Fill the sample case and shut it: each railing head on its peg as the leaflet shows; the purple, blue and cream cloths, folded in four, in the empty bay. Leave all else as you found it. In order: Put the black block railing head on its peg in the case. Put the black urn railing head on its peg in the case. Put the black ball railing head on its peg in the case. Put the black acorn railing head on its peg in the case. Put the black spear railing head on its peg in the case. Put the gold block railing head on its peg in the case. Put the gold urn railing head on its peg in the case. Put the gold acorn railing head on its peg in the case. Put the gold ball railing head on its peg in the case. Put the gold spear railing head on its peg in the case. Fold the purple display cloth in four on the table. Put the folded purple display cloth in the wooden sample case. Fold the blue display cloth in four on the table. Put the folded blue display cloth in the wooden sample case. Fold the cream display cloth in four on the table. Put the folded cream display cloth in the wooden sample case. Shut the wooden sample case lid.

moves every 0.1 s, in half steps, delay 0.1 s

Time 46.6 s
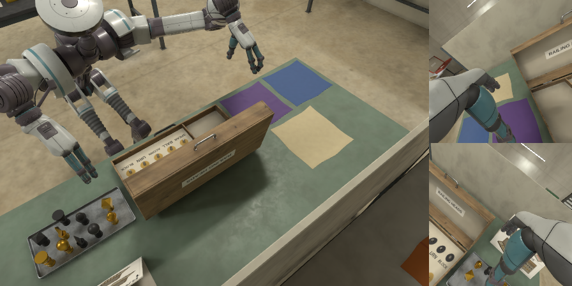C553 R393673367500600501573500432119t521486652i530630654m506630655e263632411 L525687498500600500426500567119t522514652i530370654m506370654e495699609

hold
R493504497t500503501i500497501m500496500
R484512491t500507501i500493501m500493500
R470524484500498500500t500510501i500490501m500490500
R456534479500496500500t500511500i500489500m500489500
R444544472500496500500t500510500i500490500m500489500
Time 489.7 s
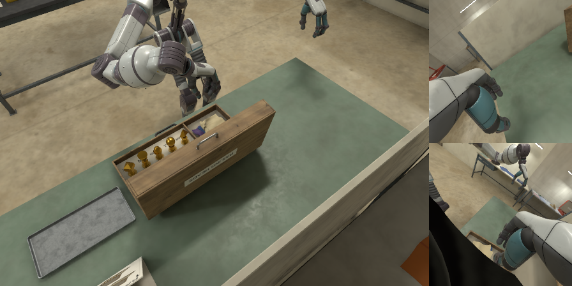C553 R484692460500600499581500559022t522537653i530579654m506580654e384690494 L609688558500600500441500581060t521482653i530402655m506401655e621681682

R498496499502506500500t500495500i500505500m500504500
R497496497501510498500t500492500i500508500m500508500 L500500500
R496496493501516496500t500490500i500509500m500509500
R493494489501522496500m500507500
R491494488503528493500
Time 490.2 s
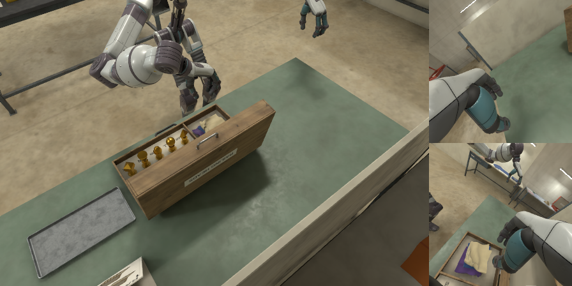C553 R484691459502600500586498551039t522528653i530588654m506588654e382690495 L609688558500600500441500581060t521482653i530402655m506401655e621681682

R491492488502532491500
R491492486502532491500i500501500
R491492486502532491500
R490490484503534493500
R492488481501534494500
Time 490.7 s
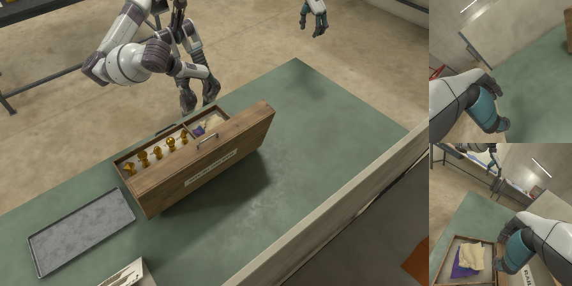C553 R481690455509600501597491523044t522526653i530590655m506590654e372690499 L609688558500600500441501581060t521482653i530402655m506401655e621681682

R491484478500534492500
R493484477500534492500
R492482473499534494500
R494480473499534494500
R493478469499534494500
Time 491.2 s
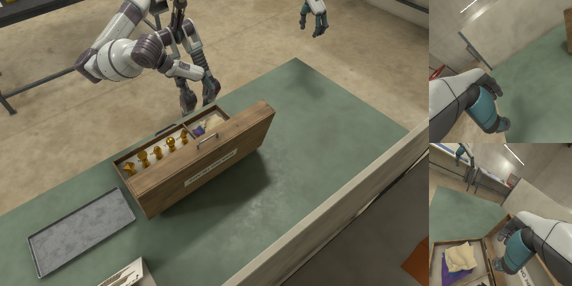C553 R480685448514599498599486491044t522526653i530590655m506590654e364688502 L609688558500600500441501581060t521482653i530402655m506401655e621681682

R492474467499534496500e484480504
R494472464497534497500
R495470462497534497500
R495472460497534497500
R498472457497534497500
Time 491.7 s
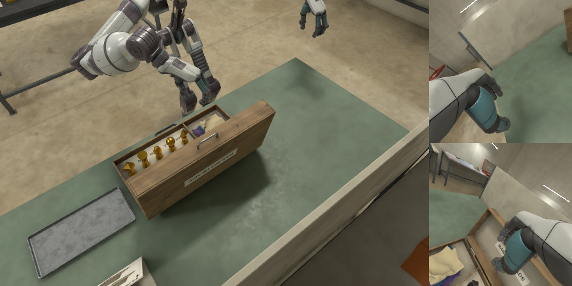C553 R478678438516598493590483460044t522526653i530590655m506590654e361684503 L609688558500600500441501581060t521482653i530402655m506401655e621680682

R501474451497534497500
R505474443497534497500
R514476429498532499500 L500500500500500502500
R523480415498530499500
R532486406498526500500
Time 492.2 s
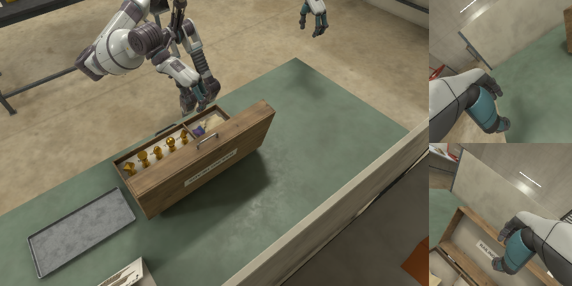C553 R480671422515598487573480435044t522525653i530590655m506590654e368683499 L608688558500600500441500581060t521482653i530402655m506401655e621680682

R534490408498522500500
R532492417498520500500e568486474
R527494430496516501500
R519494448496512501500
R513498466498508500500
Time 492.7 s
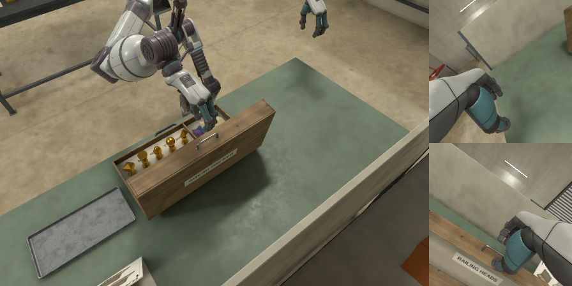C553 R488669400513598485560480423044t522526653i530590655m506590654e388680491 L609688558500600500441500581060t521482653i530402655m506401655e621680682

R506500482
R503500495
R500500500498500500500
hold
R500502500t500501500i500499500m500499500
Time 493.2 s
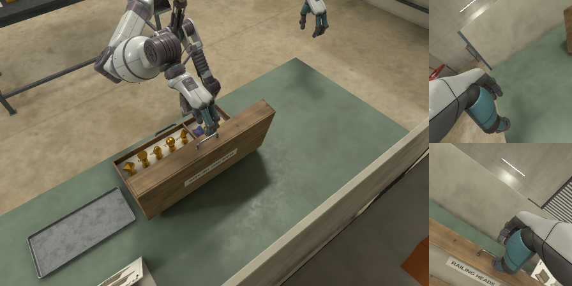C553 R489669397512598484558480421044t522525653i530590655m506590654e392679490 L608688558500600500441500581060t521482653i530402655m506401655e621680682

R502506500500500502500t500505500i500495500m500495500
R503510497503500503500
R505516495505500503500i500495500m500495500
R504524493507500504500t500503500i500497500m500497500
R506530490510500506500m500499500
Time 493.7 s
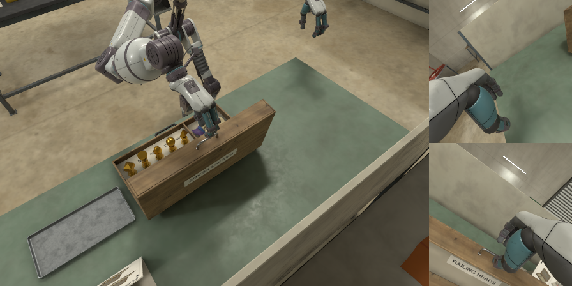C553 R489672396510599486559483421034t522530653i530585655m506585654e393679489 L609688558500600500441500581060t521482653i530402655m506401655e621680682

R506530490510500506500t500510498i500494498m500497499
R506528492505500505500t500501500i500499500m500499500
R503526495t500503500i500497500m500498500
R501520498500500502500t501508498i500494499m500497499
R500516498t500498501i500501501m500500501
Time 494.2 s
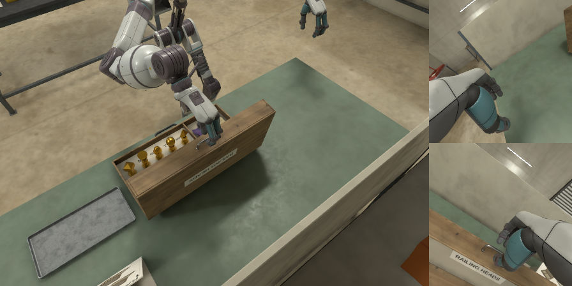C553 R491679395506599492559490420026t522535653i530581654m506582654e397680489 L609688558500600500441500581060t521482653i530402655m506401655e621680682

R500512500m500501501
R500512500i500505501m500502501
Ri500502500
hold
hold
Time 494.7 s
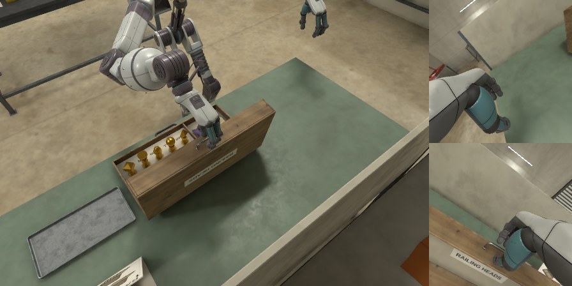C553 R491682395506600492559490420029t522533654i530583655m506583655e397681489 L609688558500600500441500581060t521482653i530402655m506401655e621680682

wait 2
Rt500505500i500496500m500496500
Rt500506500i500495500m500495500
Rt500506500i500495500m500495500
Rt500505500i500494500m500494500
Rt500505500i500495500m500495500
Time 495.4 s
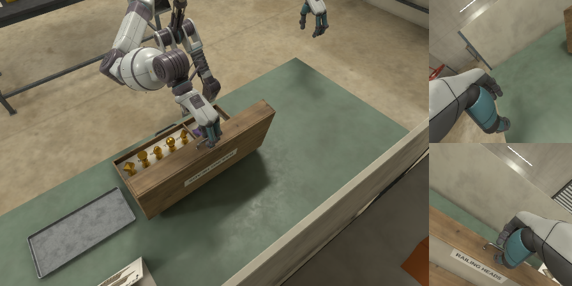C553 R491682395506599492559490420019t522539654i530578655m506578655e397681489 L609688558500600500441500581060t521482653i530402655m506401655e621680682

Rt500505500i500494500m500494500
Rt500505500i500494500m500494500
Rt500505500i500494500m500494500
Rt499505500i500494500m500494500
Rt500504499i500496499m500498499
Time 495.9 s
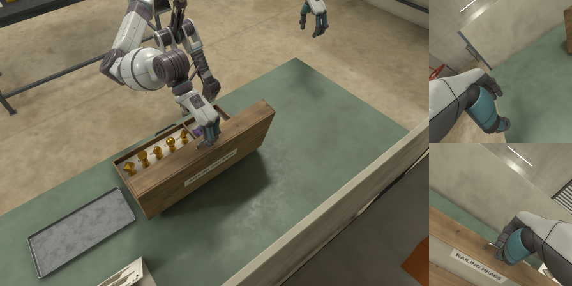C553 R491682394506599492559490420005t522545654i530570655m505570655e397681489 L609688558500600500441500581060t521482653i530402655m506401655e621680682

Rt501514495i500491496m501495497
Rt503523490i499485493m501492495
Rt503526489i499483492m501491495
Ri499483493m500490496
hold
hold
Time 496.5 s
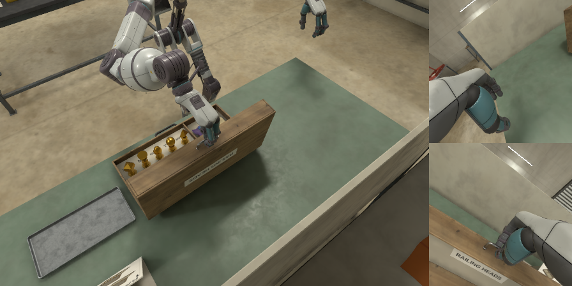C553 R491682394506600492559490420001t522547653i529568654m506569655e397681489 L609688558500600500441500581060t521482653i530402655m506401655e621680682

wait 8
R498494500
hold
hold
R497494505500500498500
R494492508498500499500
R489490515497500497500
R486488520495500497500
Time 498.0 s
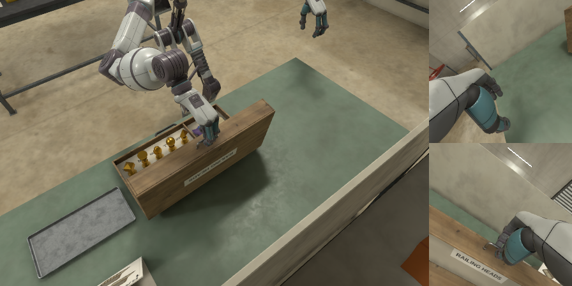C553 R490682395506599491559489420001t522547653i530569654m505569655e396682489 L609688558500600500441500581060t521482653i530402655m506401655e621680682

R482488527495500495500
R477486532493500496500e448504514
R474486537492500494500
R471488542492500492500
R469488542492500492500
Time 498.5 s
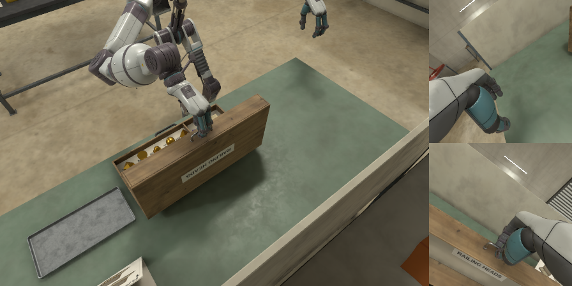C553 R485680403511598484559481421001t522547653i530569654m505569655e384684493 L609688558499600500441500581060t521482653i530402655m506401655e621681682

R469486544492500494500
R469488544490500494500
R469492544490500492500
R468492547492500492500
R468494547492500492500
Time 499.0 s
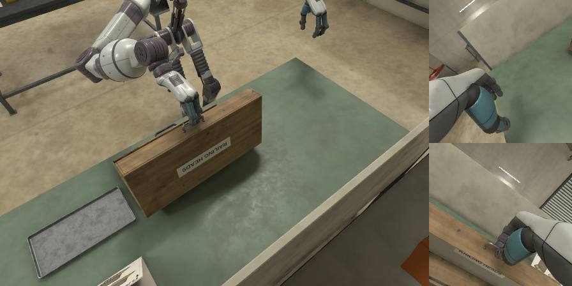C553 R477679413518595475557469424001t522547653i530568654m505569655e366686500 L609688558499600500441500581060t521482653i530402655m506401655e621681682

R469496544492500492500
R469498544492498494500
R470500546490498494500
R470502546490500492500e429460547
R470504546492500492500e429450549
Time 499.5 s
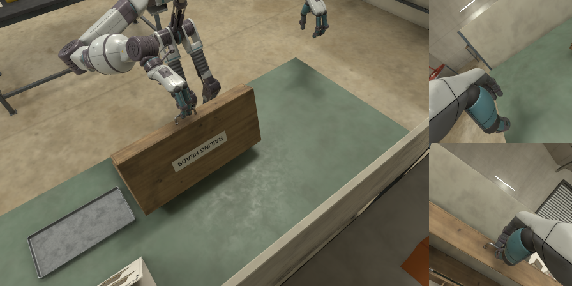C553 R469680423524591466554459427001t522546653i530568654m505569655e348682511 L609688558499600500441500581060t521482653i530402655m506401655e621681682

R471506544492500494500e431438549
R475506541492500494500e442434544
R478506538495500495500
R481504531495498495500
R485502526
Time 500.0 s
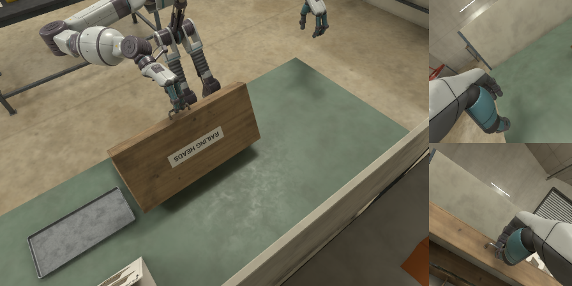C553 R462683432529587459551450430002t521546653i529568654m505568655e331667523 L608688558500600500441500581060t521482653i530402655m506401655e621680682

R490500521497500497500
R493498516
R497496513
hold
hold
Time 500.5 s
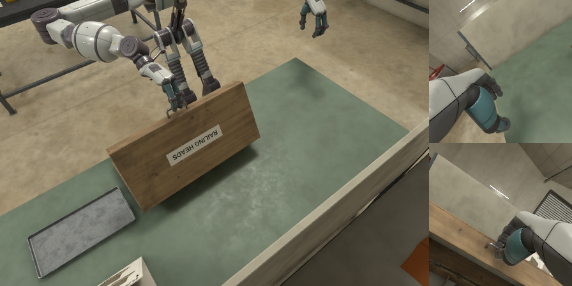C553 R460685435531585458550447432002t521546653i529568654m505568655e326656528 L608688558500600500441500581060t521482653i530402655m506401655e621680682

R500494508
R496496511
R493498516498500499500
R492500518495500497500
R489502523495500497500m501491495
R486506528495500495500
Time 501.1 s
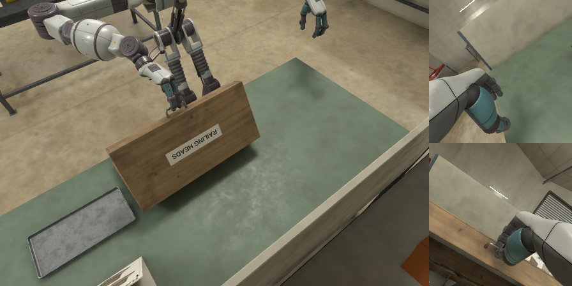C553 R459685437532584456550446433002t521546653i529568654m505568655e325650530 L608688558500600500441500581060t521482653i530402655m506401655e621680682

R482510531495500495500
R481512533495500495500
R481514533495500495500
R481514533493500496500
R481516533493500496500
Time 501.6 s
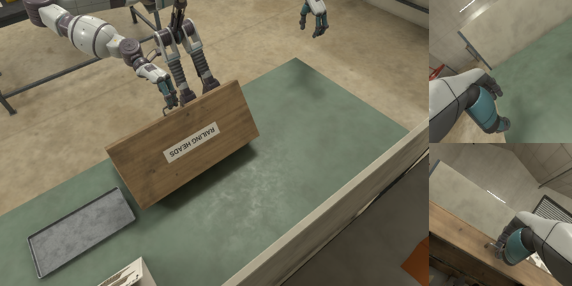C553 R454689443536580451547440436001t521546653i529568654m505568654e321640537 L608688558500600500441500581060t521482653i530402655m506401655e621680682

R483516533492500494500
R483516533494500493500
R482518531495500495500
R482520531493500496500
R482520531493500496500
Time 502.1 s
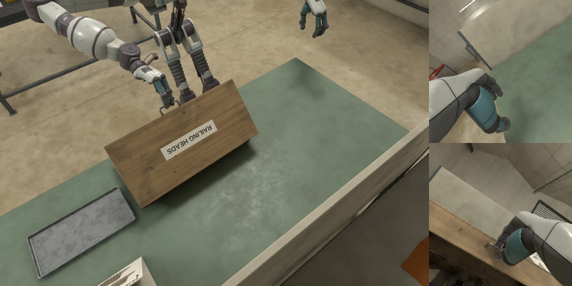C553 R449695449540574446544433440002t521546653i529568654m505568654e317639543 L608688558500600500441500581060t521482653i530402655m506401655e621680682

R484520530493500496500
R484522528493500496500
R484522528492500494500
R484522528492500494500
R486524528493500496500
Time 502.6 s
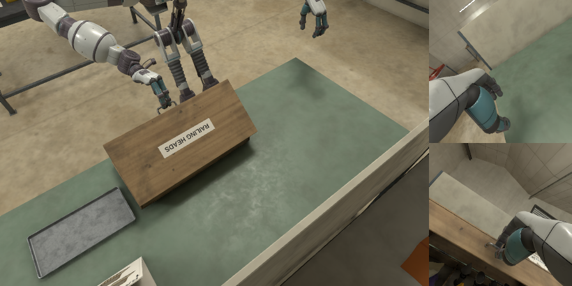C553 R445702455544568441541427445002t521546653i529568654m505568654e315640547 L608688558500600500441500581060t521482653i530402655m506401655e621680682

R485524526493500496500
R485526526493500496500
R487526525493500496500
R487528525494500493500
R487528525494500493500
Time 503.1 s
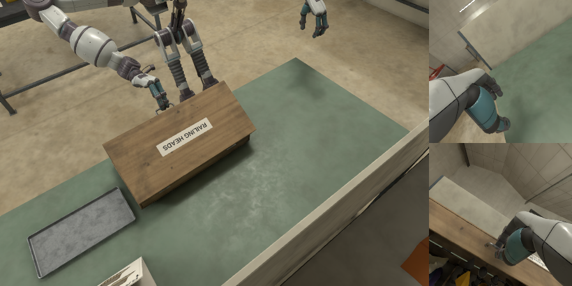C553 R441709460547562437537421451002t521546653i529568654m505568654e314641548 L609688558500600500441500581060t521482653i530402655m506401655e621680682

R489528523493502496500
R489528523493502496500
R489530523492500494500
R490532521492500494500
R490532521493500496500
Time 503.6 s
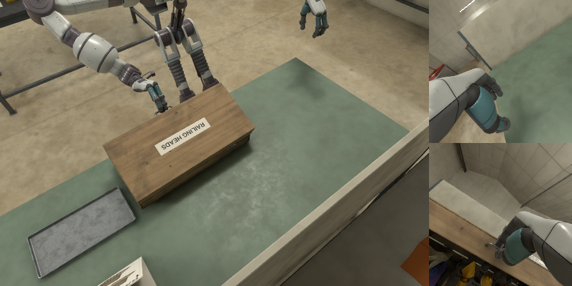C553 R438718464550555433533416456002t521546653i529568654m505568654e315644545 L609688558500600500441500581060t521482653i530402655m506401655e621680682

R490532519493500496500
R492532518493500496500
R492534518493500496500
R491534516492500494500
R493534516492500494500t504527490i500485494
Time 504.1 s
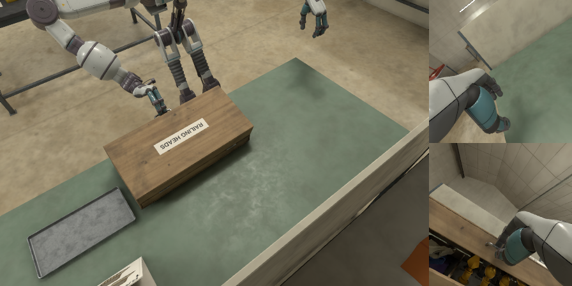C553 R436727467552548430529412462002t521546653i529568654m505568654e317650541 L608688558500600500441500581060t521482653i530402655m506401655e621680682

R493532514493500496500
R495530513495500497500
R496524511495502497500
R498518511495502497500
R498514509
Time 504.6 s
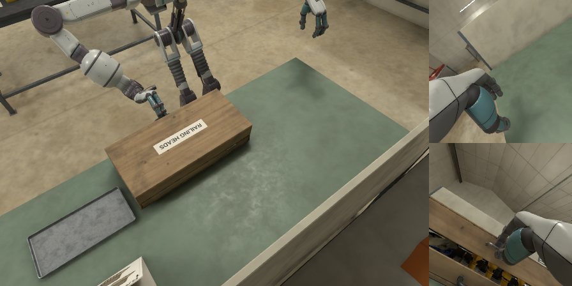C553 R435734469554541427525409467002t522545654i530568654m505568654e320656536 L608688558500600500441500581060t521482653i530402655m506401655e621680682

R500508508498500499500
R499504506
R499500506500500500500
hold
R501498506
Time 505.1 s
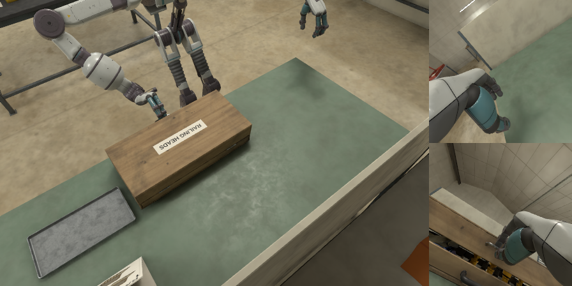C553 R434737470555540426524408468002t522545654i530568654m505568654e321658535 L608688558500600500441500581060t521482653i530402655m506401655e621680682

R501500506
R499502506
R499506506498500499500
R500510508t504528489m501492496
R500512508498500499500
R500514508498500499500
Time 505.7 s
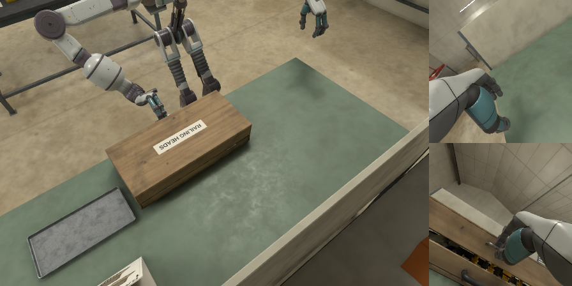C553 R434738470555539426523408469002t522545654i530568654m505568654e322660534 L608688558500600500441500581060t521482653i530402655m506401655e621680682

R500514508498500499500
R499512506498500499500
R499512506498500499500
R499512506498500499500
R499510506498500499500
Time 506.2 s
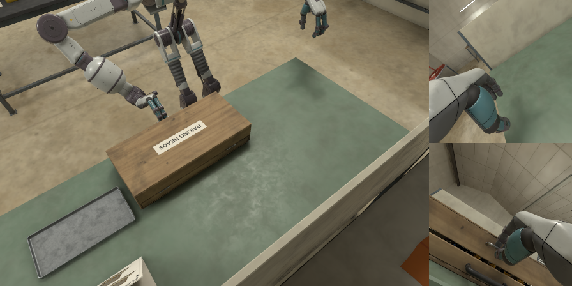C553 R434741470556536425522407471002t522545654i530568654m505568654e323663532 L608688558500600500441500581060t521482653i530402655m506401655e621680682

R499510506498500499500
R499508506
R501508506
R501508506500500500500
R499508506
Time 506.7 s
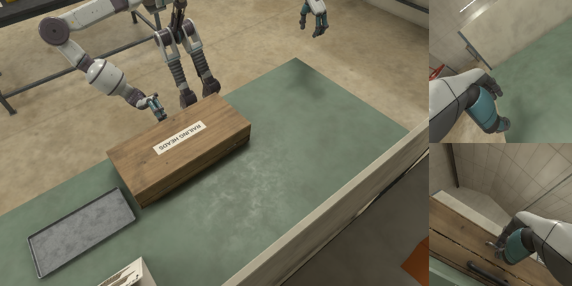C553 R434743471556534425520406473002t522546653i530568655m505569654e324665531 L608688558500600500441500581060t521482653i530402655m506401655e621680682

R499508506500500500500
hold
hold
R501504504t503513496i499491497m501495498
R501500504502500501500t500499500i500499500m500499500
